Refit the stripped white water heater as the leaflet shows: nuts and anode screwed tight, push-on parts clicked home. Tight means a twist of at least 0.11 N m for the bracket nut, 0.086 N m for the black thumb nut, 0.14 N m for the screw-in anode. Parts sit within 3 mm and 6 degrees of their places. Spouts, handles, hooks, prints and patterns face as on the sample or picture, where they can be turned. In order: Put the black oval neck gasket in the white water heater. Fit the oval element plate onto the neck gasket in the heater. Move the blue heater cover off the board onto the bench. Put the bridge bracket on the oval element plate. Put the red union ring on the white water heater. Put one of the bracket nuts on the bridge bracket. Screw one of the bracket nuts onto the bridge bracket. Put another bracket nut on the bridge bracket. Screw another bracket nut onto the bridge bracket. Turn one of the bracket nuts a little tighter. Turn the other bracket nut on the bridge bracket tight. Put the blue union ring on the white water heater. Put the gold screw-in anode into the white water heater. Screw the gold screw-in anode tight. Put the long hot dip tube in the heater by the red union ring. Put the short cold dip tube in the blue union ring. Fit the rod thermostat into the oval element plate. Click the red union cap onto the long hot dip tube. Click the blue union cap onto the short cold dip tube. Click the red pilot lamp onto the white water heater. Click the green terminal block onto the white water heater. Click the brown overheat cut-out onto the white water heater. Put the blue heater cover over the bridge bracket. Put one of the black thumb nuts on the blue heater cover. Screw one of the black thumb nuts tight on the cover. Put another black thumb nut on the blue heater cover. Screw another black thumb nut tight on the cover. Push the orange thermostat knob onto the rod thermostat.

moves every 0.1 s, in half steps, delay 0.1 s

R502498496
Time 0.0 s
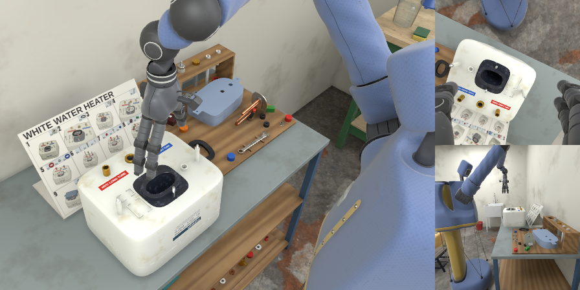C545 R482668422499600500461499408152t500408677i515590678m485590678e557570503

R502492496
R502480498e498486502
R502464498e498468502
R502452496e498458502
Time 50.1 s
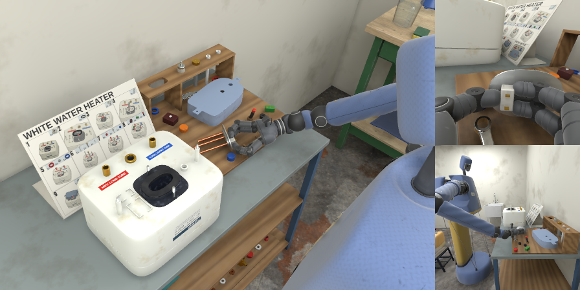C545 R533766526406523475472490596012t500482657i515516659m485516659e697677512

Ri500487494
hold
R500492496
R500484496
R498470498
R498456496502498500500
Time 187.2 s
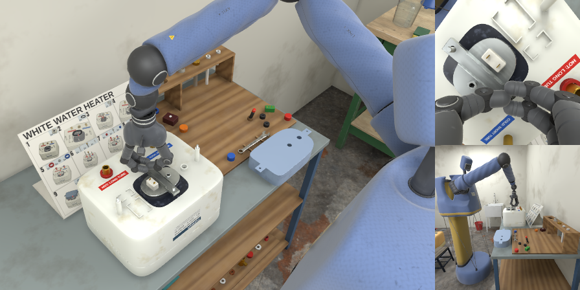C545 R466719448499600500403499526000t500493657i515505659m485505659e556603502

R498500498500558500500t500496500i500504500m500504500e500486494
R498500496500534500500t500491501i500510501m500510501e499478490
Rt500489502i500511501m500512502
Rt500491502m500511502
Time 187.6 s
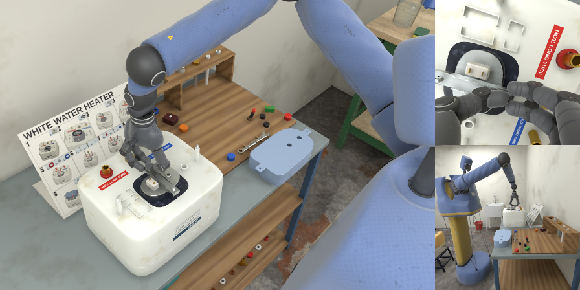C545 R466719448499600500415499553000t500488657i515511659m485510658e555600500

Rt500496501m500508502
R500498498m500504501
R500490500500498500500i500501500m500500501
R502478504500494502500m500499500
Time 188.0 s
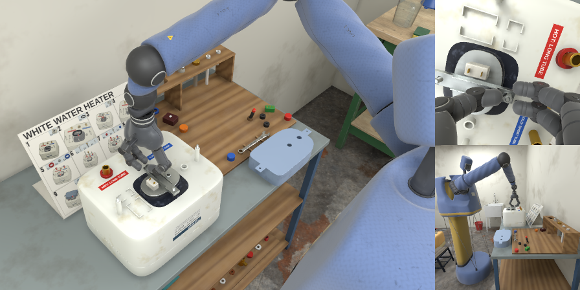C545 R466719449499600500415499552014t500481659i515516660m485519660e555600500

R505474516500480502500t500497500i500504500m500502500
R508478536500462500500e526480506
R509484552500450500500t500497500e531478508
R512486559500442500500e533480510
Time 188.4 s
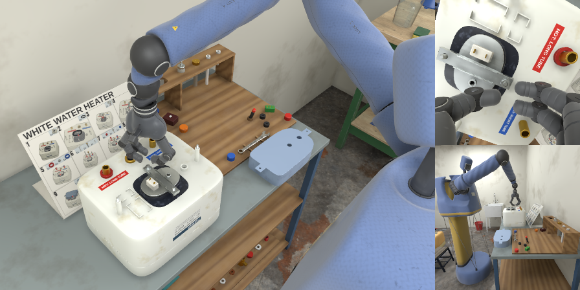C545 R467715455498600500406498534018t500479659i515520660m485520660e560596501

R512486561502440500500e533482510
R512486559502440500500e533482508
R512486555500440500500e528482504
R511486551500440500500e526482504
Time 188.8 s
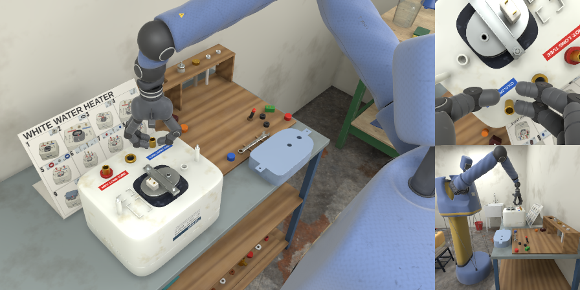C545 R470713468498600500401498490020t500478659i515520660m485520660e567591503

R512488555502440500500e526482504
R512488563502440500500e526484504
R512490569500440500500e526486504
R512492569500440500500e522486503
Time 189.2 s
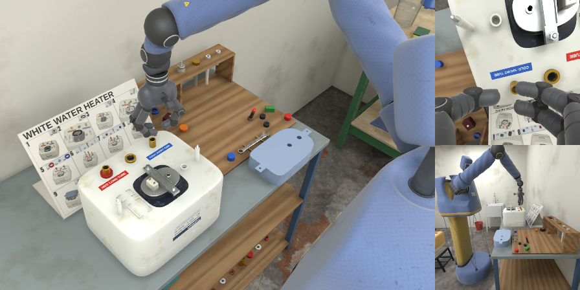C545 R473711482499600499415498448020t500478659i515520660m485520660e573587504

R515496571502440500500e518488501
R517500579502440500500e518490503
R515512583502444500500e515508511
R517538579502452500500e512544529
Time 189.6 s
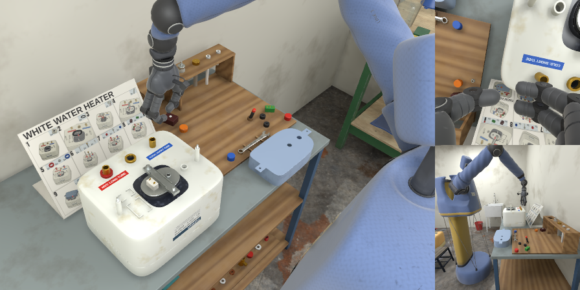C545 R476711501499600499450498413020t500478659i515520660m485520660e580584505

R514558565502454500500e506558534
R511558553502448500500e504562534
R509558544502442502500e500556528
R509564542502440502500e500566530
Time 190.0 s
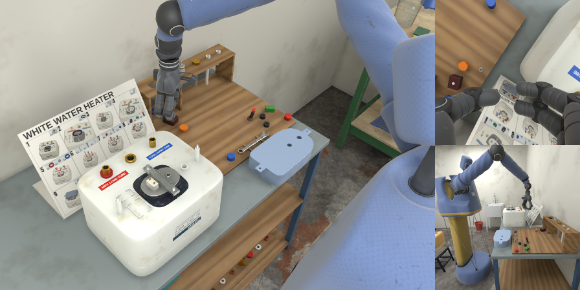C545 R479723513499600499481499402020t500478659i515520660m485520660e581593510

R509572544502440500500e496568526
R511580549502440500500e498576528
R509584552502440502500e496574524
R511586551502440502500e500578524
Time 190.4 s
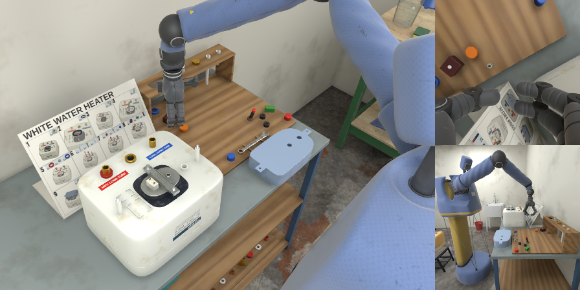C545 R481739524500600499526499404020t500478659i515520660m485520660e581607516

R511584549502442502500e497574520
R511578545502446502500e495576518
R508564536502458502500e493562512
R505550518502476500500e492546507
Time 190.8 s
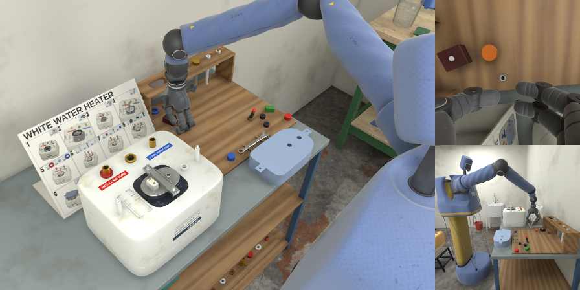C545 R483758535500600499563499422020t500478659i515520660m485520660e581621520

R500528504502490502500
R500510498
R500498498502500500500
hold
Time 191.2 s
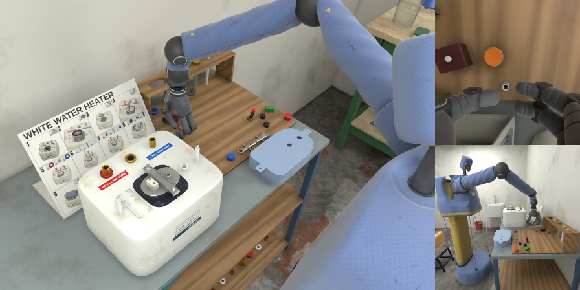C545 R483763537499600500569500427020t500478659i515520660m485520660e580627522

hold
hold
R500512500
R502528502500502502500
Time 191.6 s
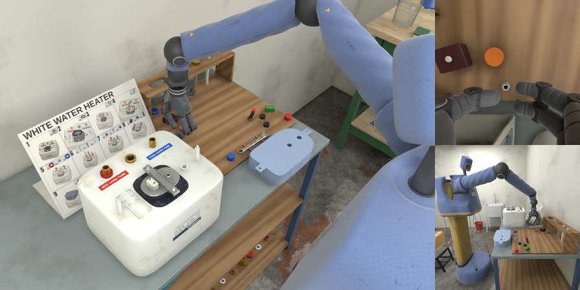C545 R483764537500600500569500427020t500478659i515520660m485520660e580628521

R502534502
R500530502
R498526498
R500524496
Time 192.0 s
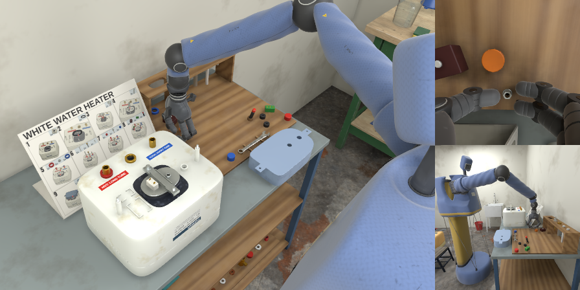C545 R483771538499600500568501427020t500478659i515520660m485520660e579632522

hold
R500500498
Rt500506500i500496500m500495500
Ri500495500
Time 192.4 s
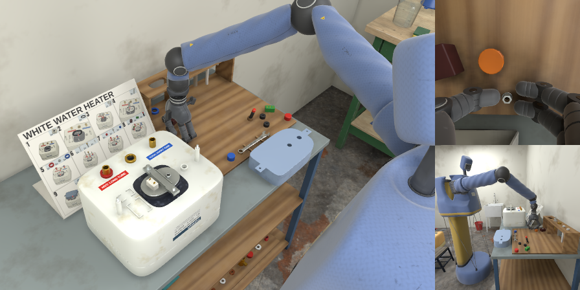C545 R483774538499600500568501427018t500479659i515520660m485520660e579634522

Rt500506500i500495500m500495500
Rt500504500i500495500m500495500
Rt500503500i500495500m500495500
Rt500503500i500495500m500495500
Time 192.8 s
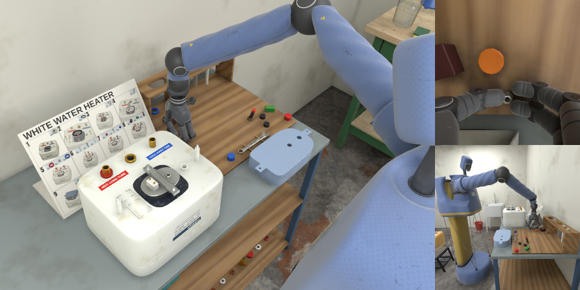C545 R483774538499600500568501427006t500485659i515514660m485514661e579634522

Rt500498499i500495500m500500499
Ri500495500m500500499
Rt500502498i500500499m500497498
Rt500505498i500499498m500495498
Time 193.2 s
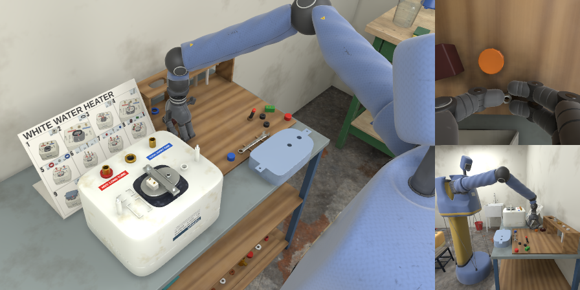C545 R483774538499600500568501427005t500484658i515509660m485513660e579634522

Rt500507498i500498498m500494498
Rt500507497m500493497
hold
Rm500492496
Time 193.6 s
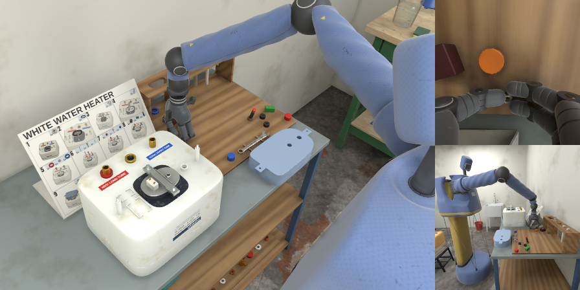C545 R483774538499600500568501427002t500486659i515507658m485514661e579634522

hold
hold
R502494498
R502486498
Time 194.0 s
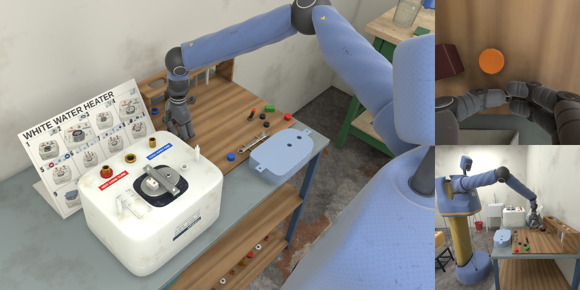C545 R483774538499600500568501427002t500486659i515507658m485514661e579634522

R500472496
R499456492500496500500
R500438476500482500500e502458494
R501426458500466500500e501442490
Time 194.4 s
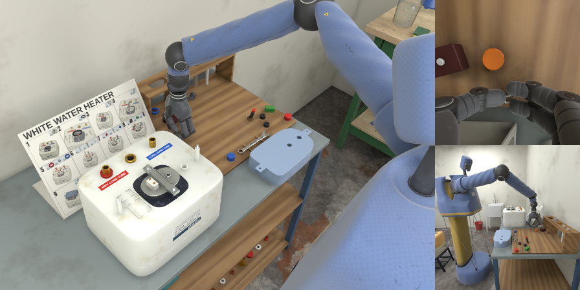C545 R483765536499600500572501431002t500486659i515507658m485514661e581628522

R499414446500456500500e503438488
R500410442500450498500e512460495
R500408440500448498500e514462495
R500410440500448498500e507448488
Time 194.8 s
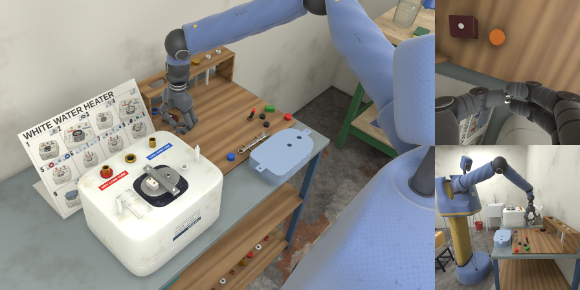C545 R484747524499600501592502460002t500486659i515507658m485514661e584616520

R500408436500448498500e501436480
R500408434500446498500e501434478
R500414434498444498500e500436476
R500422432498442498500e498440474
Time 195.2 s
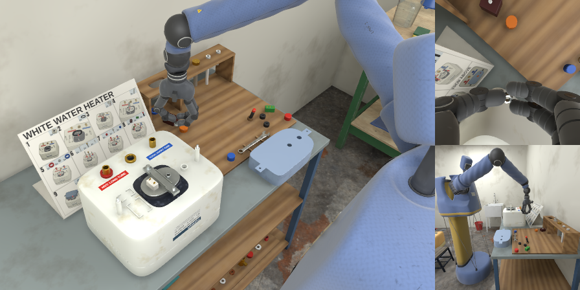C545 R484730513499600501600501494002t500486659i515507658m485514661e585604517

R500430430500444500500e496446474
R499436428500446500500e496450474
R499444418498450498500e490456475
R500454406498454498500e486462475
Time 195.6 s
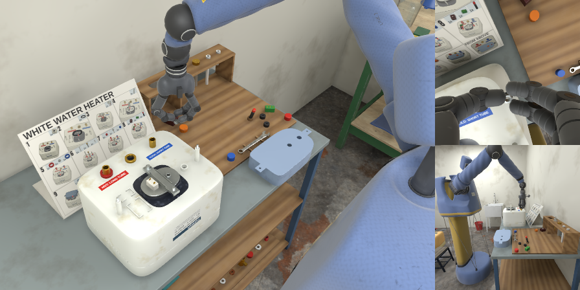C545 R484716498498600501594501535002t500486659i515507658m485514661e586590511

R501472396500454498500
R501488392500452498500
R501496392498450500500
R501498392498450500500
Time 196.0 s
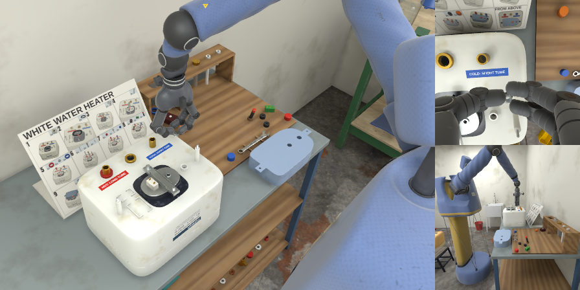C545 R484711476499600501575500566002t500486659i515507658m485514661e581583505

R501498392498450500500e460482471
R501498390500448498500
R501498390500448498500
R501500392498448500500
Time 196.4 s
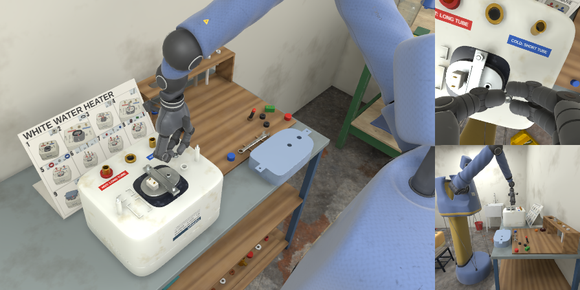C545 R484711452499600501544499590002t500486659i515507658m485514661e573578498

R502500400498452500500
R500504414498458500500
R500516444498474500500e469504482
R500526474m500491495
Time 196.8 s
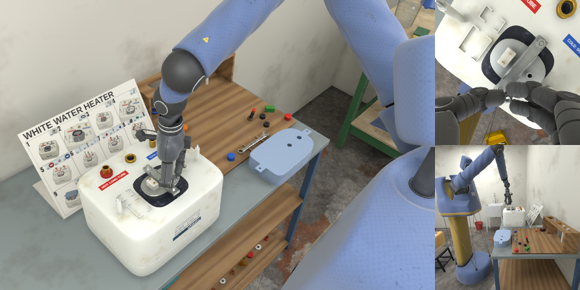C545 R485712433499600501512500599002t500486659i515507658m485514661e563575490

R499518492
R500506498
R500498498500500500500
hold
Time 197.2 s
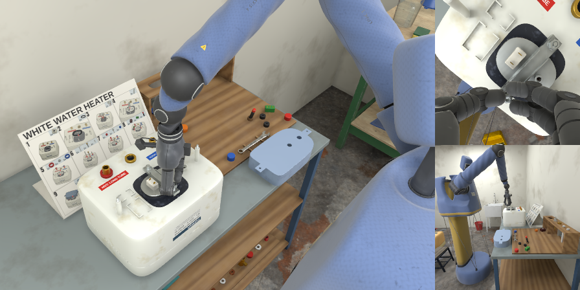C545 R485716431499600500511500599002t500486659i515507658m485514661e561577490

hold
hold
R500500498
R498504498
R498506496
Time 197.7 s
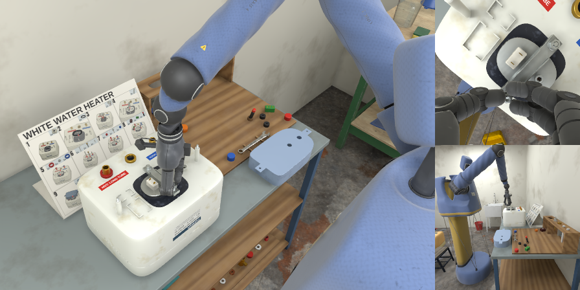C545 R485716431499600500511500599002t500486659i515507658m485514661e560577490

R500504496
R500504496
R500504498
R500504498
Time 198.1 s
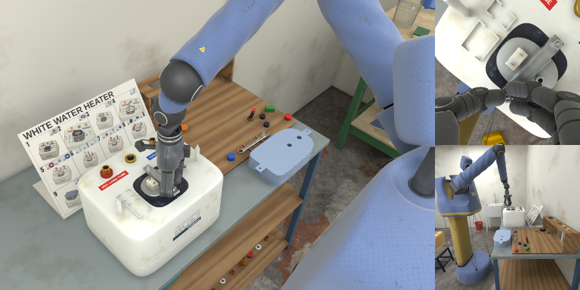C545 R484717431499600500511500599002t500486659i515507658m485514661e560578490

R500504496
hold
R500502496
hold
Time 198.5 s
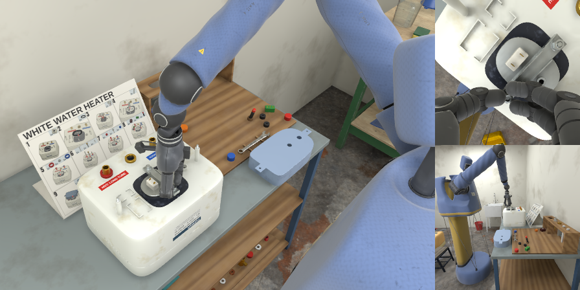C545 R484718431499600500511500599002t500486659i515507658m485514661e559578490

hold
R502500500500540500500
R502500502500580500500e505524520
R502500502500596500500t500505498i500499500m500490495
R504498502500598500500
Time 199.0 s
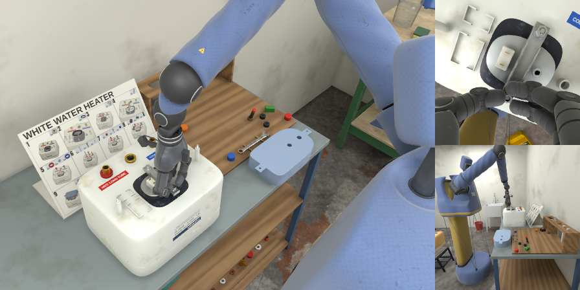C545 R485719432499600500554500584002t500486659i515507658m485514661e560582493

R504498500500600500500e505526522
R504500500500600500500
R506498498500598500500
R506498496502596500500e503522516
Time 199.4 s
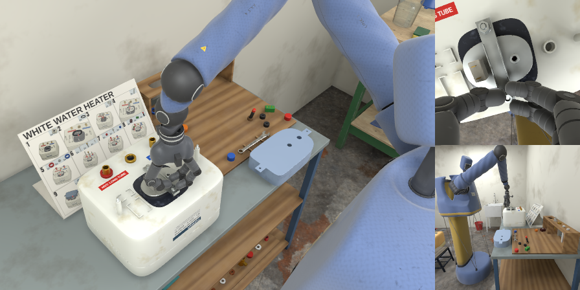C545 R485718433499600500594501534001t500486659i515506658m485514661e561586496

R506500496502596500500
R504500496500598500500e501522514
R504500494500598500500
R504500494500596500500
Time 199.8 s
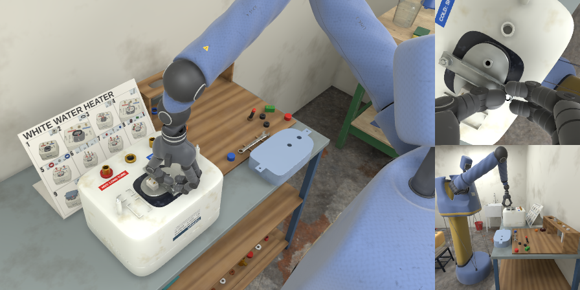C545 R487718433499600500593501463001t500486659i515506658m485514661e561590499

R503498492500594500500e501524512
R503498492500594500500e501520510
R501498490500594500500e499522510
R501498490500594500500e499522510
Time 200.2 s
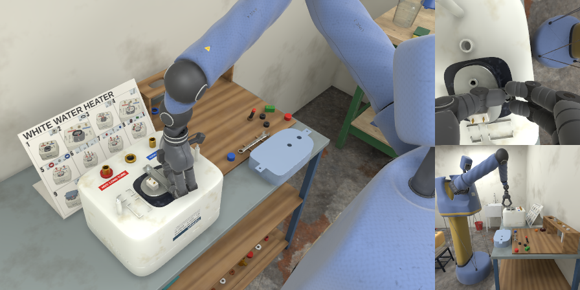C545 R488719432499600500546501411001t500486659i515506658m485514661e561595501

R499498490500594500500e497522510
R499498490500592500500e497522510
R497500490500594500500e497522508
R497500490498596500500e499524508
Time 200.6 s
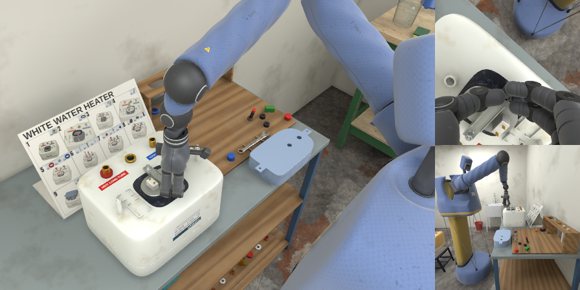C545 R488719431499600501478500402001t500486660i515506658m485513661e560598503

R495498490498596500500e499524510
R495498492500596500500e495524508
R495498492500596500500e494522506
R493498492500598500500e497522508
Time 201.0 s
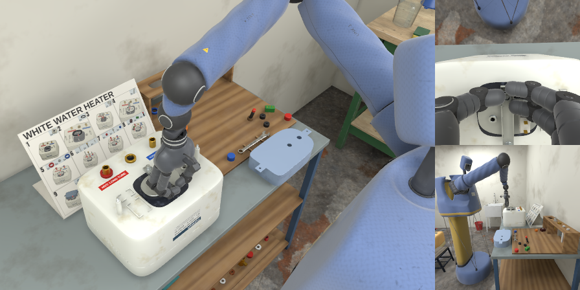C545 R487719430499600500419500441002t500485660i515506658m485513661e559603504

R494498494500598500500e497524508
R494498494500586500500t500507496
R496498494500564500500
R498498496500546502500e502510504
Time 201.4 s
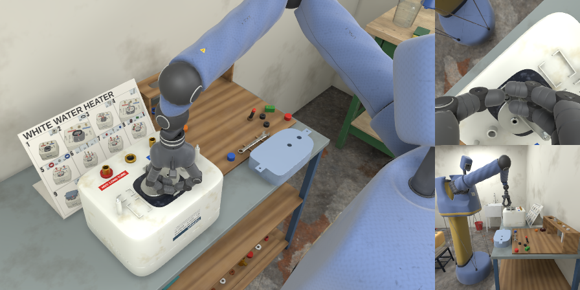C545 R486719430500600500400500504002t500485660i515506658m485513661e557607505

R498498496500540502500
R498498496500538500500e502498500
R496498496500538500500e498514504
R498496496500526500500e499536512
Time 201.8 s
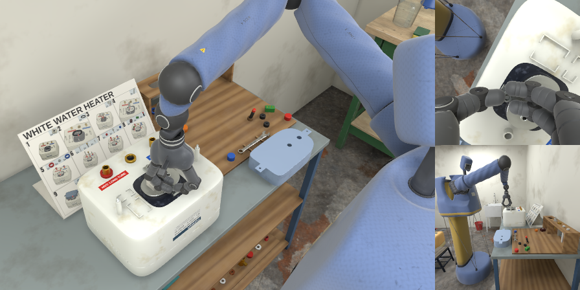C545 R486719430499600500406499534001t500485660i515506658m485513661e558607505

R498494496500510500500
hold
hold
R500498496500500500500
hold
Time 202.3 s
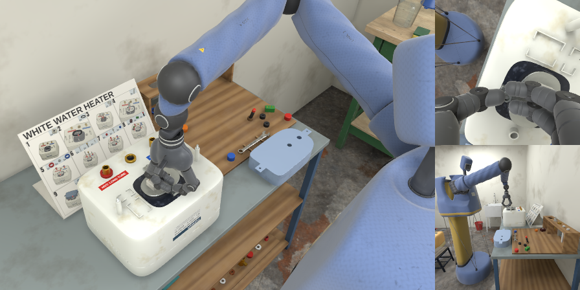C545 R485718430499600500409499542001t500486660i515506658m485513661e557612506

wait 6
Rt500506496m500493496
Rt500503499m500497499
Rt500499500m500501500
Rt500498500i500502500m500502500
Rt500496500i500504500m500504500
Rt500495500i500509501m500505500
Rt500497499i500509501m500503499
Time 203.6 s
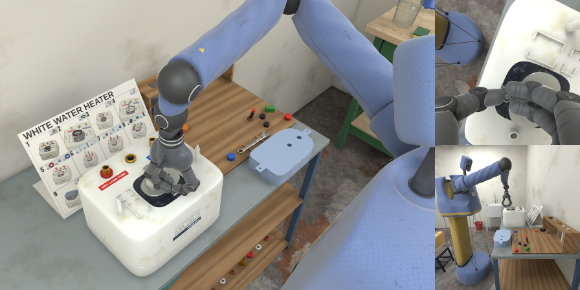C545 R485718429499600500409499542005t500484660i515507658m485515661e557612506

Rt500499499i500507502m500501499
hold
hold
hold
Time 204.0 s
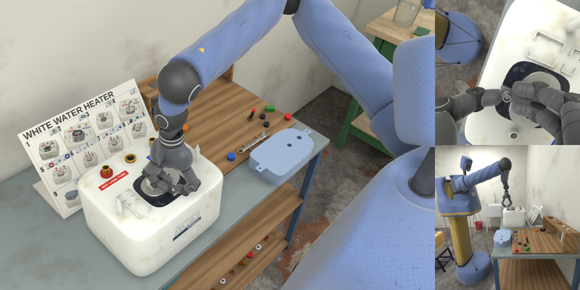C545 R485718430499600500409499542014t500481659i515516660m485517660e557612506

hold
R502498496500460500500
R504498496500420500500
R506498496502406500500e504486498
R506498498502406500500
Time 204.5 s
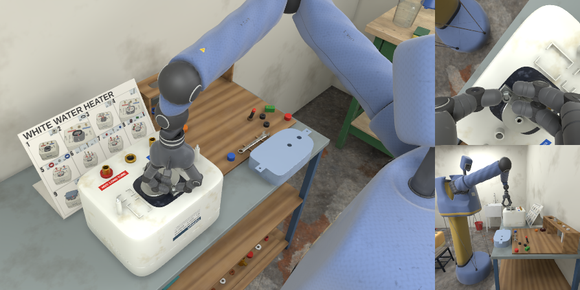C545 R486719429499600500400499497014t500481659i515516660m485517660e557610506

R506498498500406500500e508484497
R504500500500406500500
R504498502500404500500
R504498502500404500500e510486499
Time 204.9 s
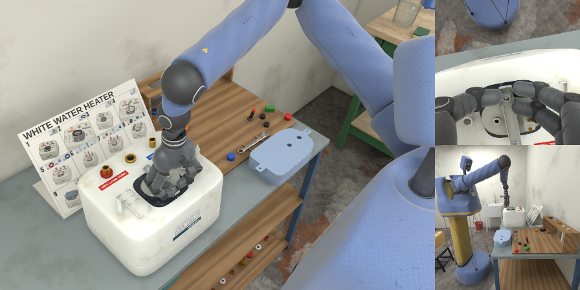C545 R487719430499600500421499439014t500481659i515516660m485517660e558607505

R502498502500406500500
R502498502502406500500
R502498502502406500500e506484498
R500498502500404500500
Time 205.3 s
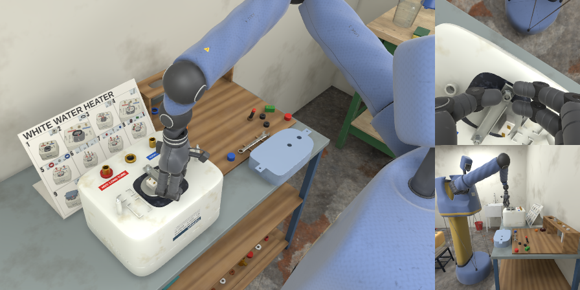C545 R488719431499600500488500401014t500481659i515516660m485517660e560602504

R498496502500404500500e508480495
R498498502500406500500
R496498500502406500500
R496498502502406500500
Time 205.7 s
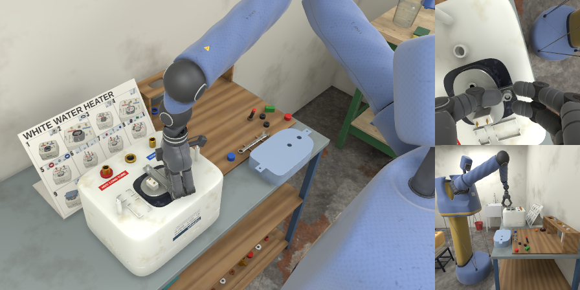C545 R487719432499600500549500413014t500481659i515516660m485517660e561599503

R496498500500406500500e504482494
R496498500500404500500
R494496498502404500500
R494498498502404500500e499484490
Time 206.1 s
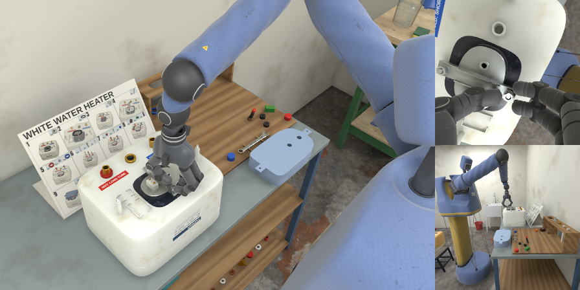C545 R486719433499600500594501466014t500481659i515516660m485517660e561595502

R494498496500406500500
R494498494500406500500e499482490
R496498494500404500500
R496498494500404500500
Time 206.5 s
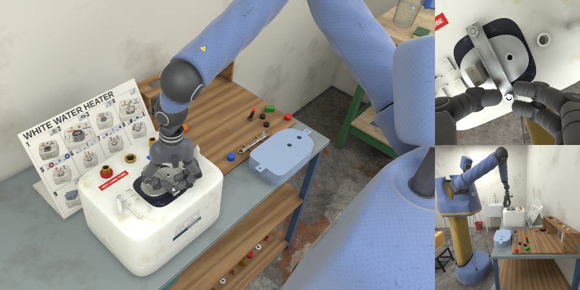C545 R485719432499600500593501536014t500481659i515516660m485517660e560591499

R496498494500404500500e497480486
R495498492500402500500
R497496492500402500500
R499498490500402500500e499478484
